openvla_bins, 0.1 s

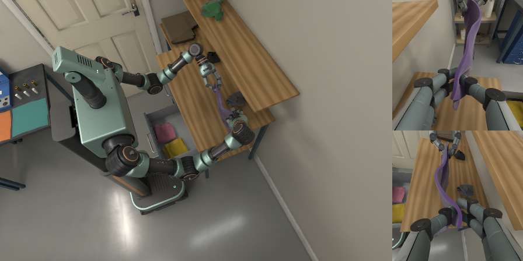R 192 -81 1135, -1 -41 91, 90 -41 -17, 0, tips 0 -6 146, 12 6 148, -12 5 147. L 115 -236 1252, 49 85 18, -86 51 -6, 0, tips 0 8 146, 12 -4 147, -12 -3 148. Base. Camera 2148, -6 -44 -90

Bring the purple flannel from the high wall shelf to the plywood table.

130 133 135 126 123 138 0 128 128 128 128 128 128 128 128 128 129 124 130 135 125 128 0 128 128 128 128 128 128 128 128 128 128 128 128
